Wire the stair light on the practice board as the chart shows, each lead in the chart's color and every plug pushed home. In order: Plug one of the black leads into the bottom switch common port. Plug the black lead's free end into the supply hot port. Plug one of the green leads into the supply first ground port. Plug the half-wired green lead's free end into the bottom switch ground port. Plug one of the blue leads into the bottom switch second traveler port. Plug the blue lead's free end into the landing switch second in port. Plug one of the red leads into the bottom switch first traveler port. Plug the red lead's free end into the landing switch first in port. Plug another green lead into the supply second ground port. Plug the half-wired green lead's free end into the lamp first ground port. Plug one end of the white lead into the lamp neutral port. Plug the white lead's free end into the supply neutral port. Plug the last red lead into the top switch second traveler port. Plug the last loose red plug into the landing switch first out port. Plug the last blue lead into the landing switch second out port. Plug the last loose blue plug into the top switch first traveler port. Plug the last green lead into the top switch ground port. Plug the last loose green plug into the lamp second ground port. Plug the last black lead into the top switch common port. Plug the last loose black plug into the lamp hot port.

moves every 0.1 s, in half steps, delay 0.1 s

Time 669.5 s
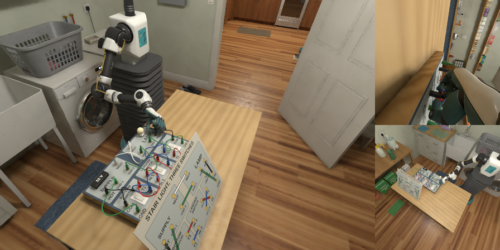C542 R464694444488554417598495482010t517529606i518565608m506544574r490541564l478539558e376679521

R504482522r500499501
R506470531r500499501
R505456535
R506440531
R505428525
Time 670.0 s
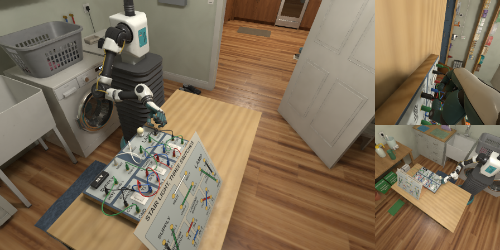C542 R465687451488554417598495482010t517529606i518565608m506544574r490540566l478539559e376679522

R500422529
R494420537
R488426550
R483434561
R479438570
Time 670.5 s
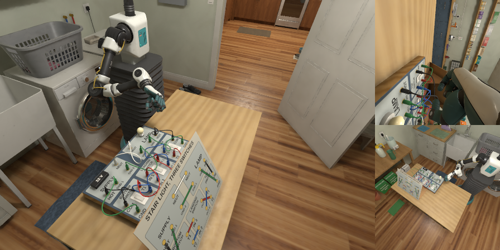C542 R463668461488554417598494482010t517529606i518565608m506544574r490540566l478539559e375674515

R480442569
R485452558
R489466541
R497482522
R502494508
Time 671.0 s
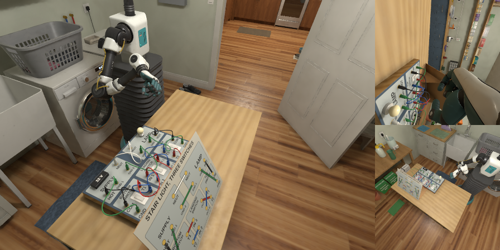C542 R458656475488554417598494482010t517529606i518565608m506544574r490540566l478539559e378677518

hold
hold
hold
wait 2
R505498506
hold
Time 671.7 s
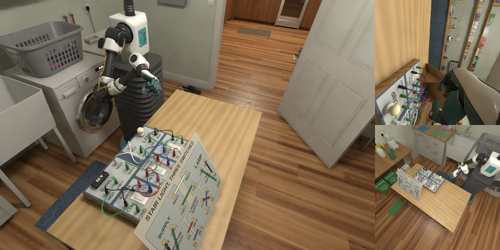C542 R458656475488554417598495482010t517529606i518565608m506544574r490540566l478539559e380679519

hold
hold
hold
hold
hold
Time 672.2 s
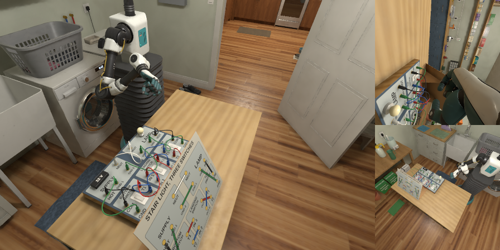C542 R458656475488554417598495482010t517529606i518565608m506544574r490540566l478539559e382680521

hold
hold
hold
hold
hold
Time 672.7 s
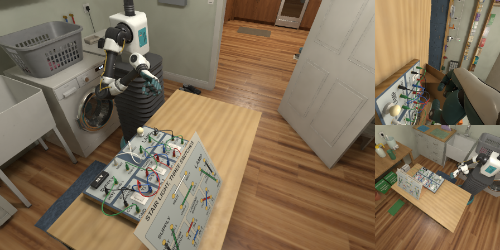C542 R458656475488554417598495482010t517529606i518565608m506544574r490540566l478539559e382680521

done
